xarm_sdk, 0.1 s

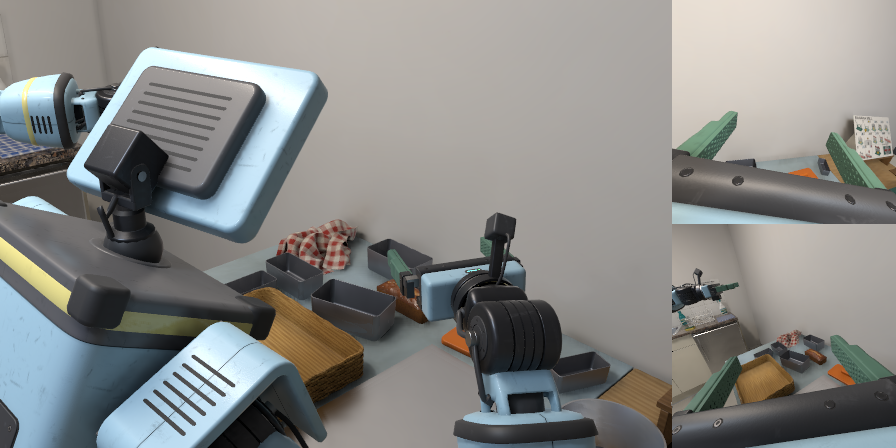R 395 -262 425, 56 83 -7, 83 -56 6, 110. L 506 283 507, 91 -42 3, -42 -91 -3, 110. Base. Camera -234 -706 809, 64 64 -41, 71 -71 0
right.set_servo_cartesian([395.4, -262.4, 425.5, 139.5, -84.7, 96.6])
right.set_gripper_position(850)
left.set_servo_cartesian([506.1, 283.2, 507.1, -43.1, -87.9, -161.7])
left.set_gripper_position(850)
base.move(0.0, 0.0, 0.0)

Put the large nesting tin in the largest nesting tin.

right.set_servo_cartesian([395.4, -262.3, 425.7, 139.3, -84.8, 96.8])
left.set_servo_cartesian([500.2, 269.6, 500.9, -20.7, -87.3, -189.5])
